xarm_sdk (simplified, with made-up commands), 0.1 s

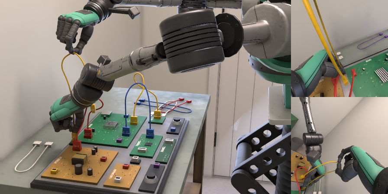R 574 182 266, 24 43 -87, 15 87 47, 0, tips 19 40 107, 22 52 109, 6 45 63, -10 43 56, -22 42 51. L 570 192 68, 3 -37 -93, -100 -3 -2, 0, tips 16 -37 125, 17 -51 126, 6 -44 74, -10 -40 66, -21 -39 60. Base. Camera 111 1153 514, 25 -91 -32, -97 -26 0
right.set_servo_cartesian([573.9, 182.5, 266.4, 151.6, 8.2, 165.8])
right.set_gripper_position(0)
right.move_thumb(19.0, 39.5, 106.6)
right.move_index(21.9, 51.9, 108.6)
right.move_middle(6.5, 44.8, 63.1)
right.move_ring(-10.0, 42.5, 55.9)
right.move_little(-21.6, 41.5, 50.8)
left.set_servo_cartesian([570.3, 192.3, 67.5, -179.0, -22.0, -88.7])
left.set_gripper_position(0)
left.move_thumb(15.7, -36.9, 125.2)
left.move_index(17.1, -51.3, 125.6)
left.move_middle(6.1, -43.5, 74.5)
left.move_ring(-9.8, -40.1, 66.3)
left.move_little(-21.2, -39.4, 59.6)
base.move(0.0, 0.0, 0.0)

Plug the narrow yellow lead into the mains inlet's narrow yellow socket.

right.set_servo_cartesian([574.6, 182.8, 265.7, 151.6, 8.1, 165.8])
right.move_thumb(18.3, 47.1, 102.1)
right.move_index(20.9, 43.6, 102.7)
right.move_middle(6.5, 44.3, 63.4)
right.move_ring(-10.4, 42.6, 55.8)
right.move_little(-20.9, 40.8, 51.3)
left.set_servo_cartesian([566.2, 196.4, 50.1, -179.4, -21.7, -88.4])
left.move_thumb(16.7, -50.9, 120.2)
left.move_index(19.1, -37.3, 120.6)
left.move_middle(6.1, -43.5, 72.5)
left.move_ring(-10.0, -40.1, 65.6)
left.move_little(-20.8, -39.6, 58.8)
